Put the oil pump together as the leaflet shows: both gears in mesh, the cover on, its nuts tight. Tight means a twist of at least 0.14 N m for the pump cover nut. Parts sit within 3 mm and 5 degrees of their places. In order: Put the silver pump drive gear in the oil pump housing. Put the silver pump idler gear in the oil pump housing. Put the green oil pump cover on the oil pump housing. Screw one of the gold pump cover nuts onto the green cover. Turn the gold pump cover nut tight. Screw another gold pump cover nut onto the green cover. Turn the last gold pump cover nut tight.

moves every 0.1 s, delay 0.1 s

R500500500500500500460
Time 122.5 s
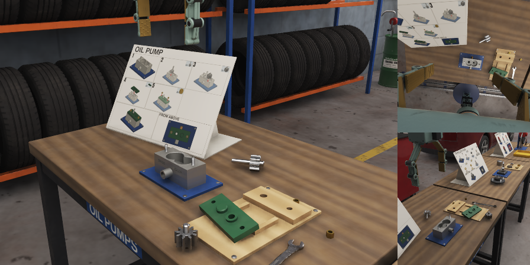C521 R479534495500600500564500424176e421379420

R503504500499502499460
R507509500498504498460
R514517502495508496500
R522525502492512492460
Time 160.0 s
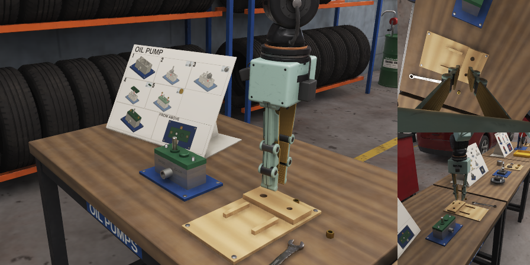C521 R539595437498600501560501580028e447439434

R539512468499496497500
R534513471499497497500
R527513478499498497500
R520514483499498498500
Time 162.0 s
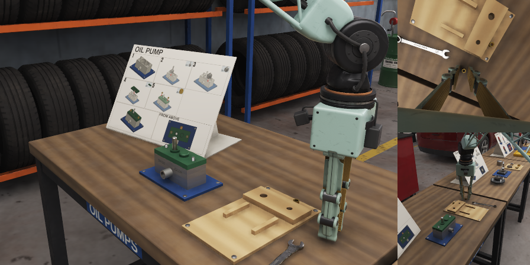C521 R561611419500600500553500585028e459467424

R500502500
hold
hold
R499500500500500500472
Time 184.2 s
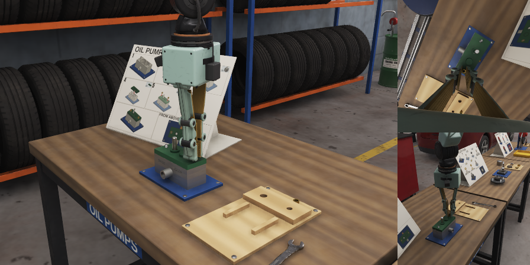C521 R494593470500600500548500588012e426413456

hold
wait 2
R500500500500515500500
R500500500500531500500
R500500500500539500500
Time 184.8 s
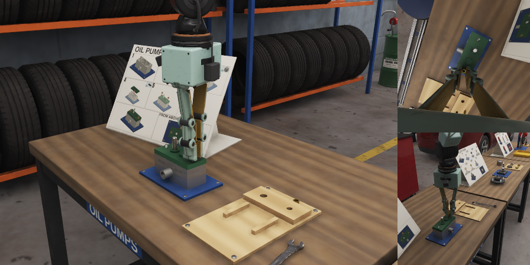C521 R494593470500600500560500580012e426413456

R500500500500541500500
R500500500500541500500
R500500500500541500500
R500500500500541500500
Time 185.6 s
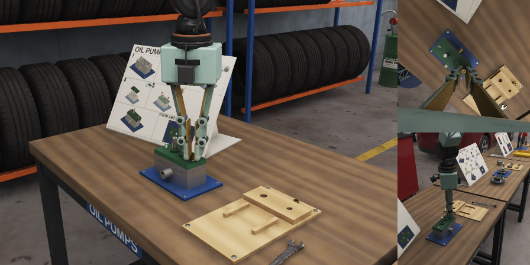C521 R494593470500600500596500471012e426413456

R500500500500541500500
R500500500500541500500
R500500500500541500500
R500500500500541500500
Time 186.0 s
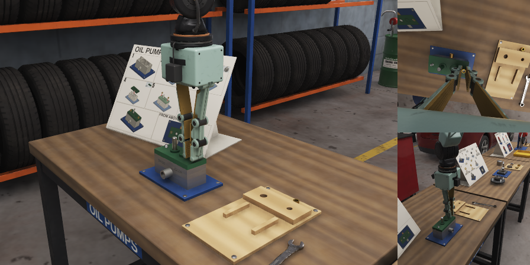C521 R494593470500600500561500421012e426413456

R500500500500542500500
R500500500500542500500
R500500500500541500500
R500500500500541500500
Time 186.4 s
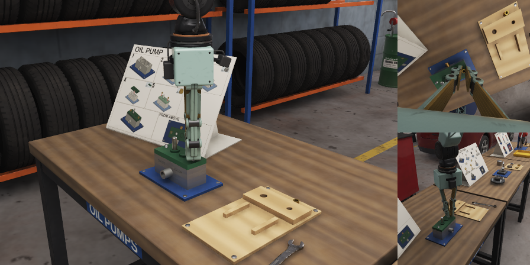C521 R494593470500600500496500400012e426413456

R500500500500541500500
R500500500500541500500
R500500500500541500500
R500500500500541500500
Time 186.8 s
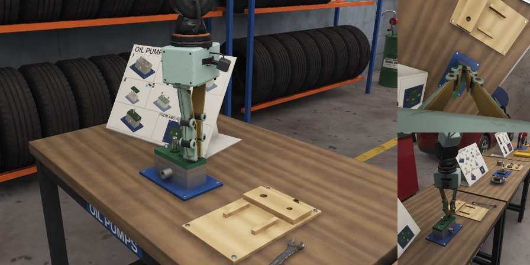C521 R494593470500600500439500421012e426413456

R500500500500541500500
R500500500500541500500
R500500500501541500500
R500500500500541500500
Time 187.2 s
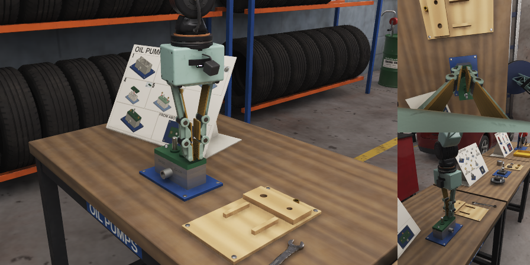C521 R494593470500600500407500463012e426414456

R500500500500542500500
R500500500500541500500
R500500500500541499500
R500500500500541499500
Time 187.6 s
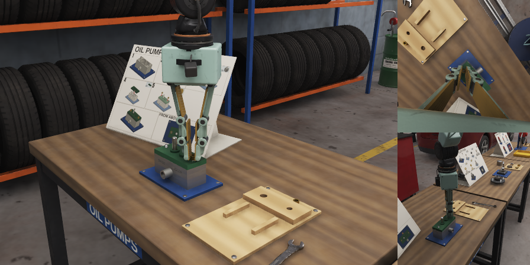C521 R494593470500600500405500532012e426414456

R500500500500541500500
R500500500501539500500
R500500500500534500500
R500500500500524500500
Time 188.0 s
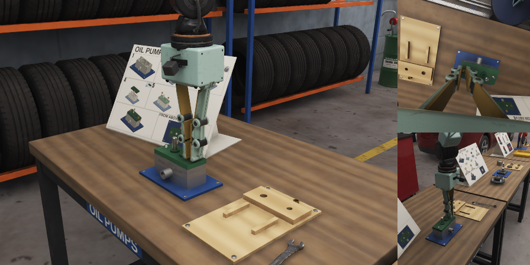C521 R494593470500600500437500578012e426414456

R500500500500514500510
R500500500500506500506
hold
hold
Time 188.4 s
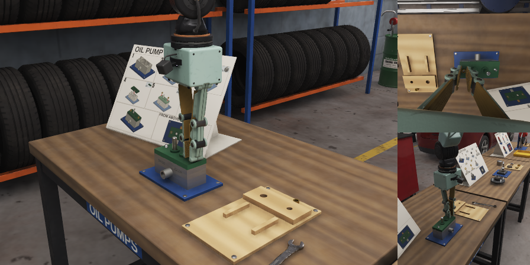C521 R494593470500600500448500585022e426414456

hold
hold
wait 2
R500498500500494500500
R500496500500485500500
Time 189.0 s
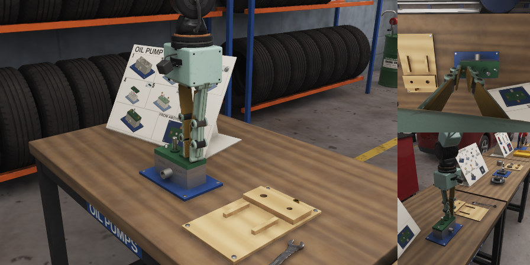C521 R494593470500600500447500585018e426414456

R500496500500473500500
R500498500500464500500
R500499500500460500500
R500500500500459500500
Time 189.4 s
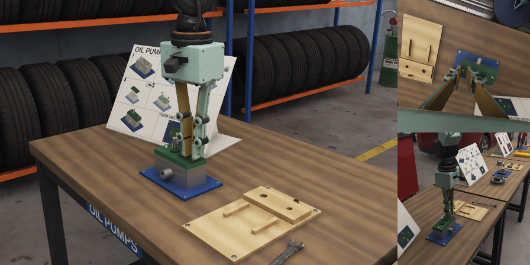C521 R494592470500600500416500555018e425413456

R500500500500459500500
R500500500500459500500
R500500500500459500500
R500500500500460500500
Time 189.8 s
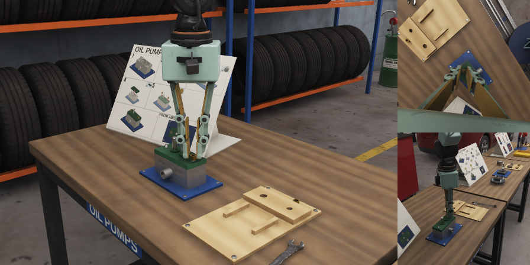C521 R494592470500600500400500504018e425413456

R500500500500460500500
R500500500500460500500
R500500500500459500500
R500500500500460501500
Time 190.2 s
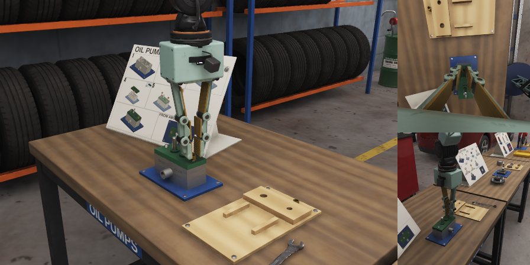C521 R494592470500600500420500440018e425413456

R500500500500460500500
R501501500500459500500
R500500500500459500500
R500500500500460500500
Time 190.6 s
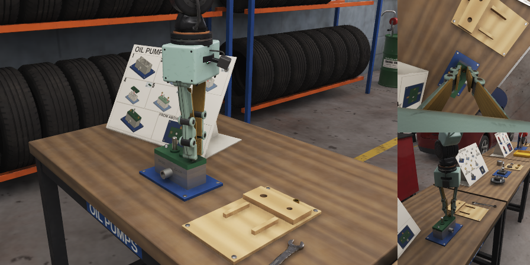C521 R495592470500600500469500405018e425413456

R500500500500460500500
R500500500500459500500
R500500500500459500500
R500499500500460500500
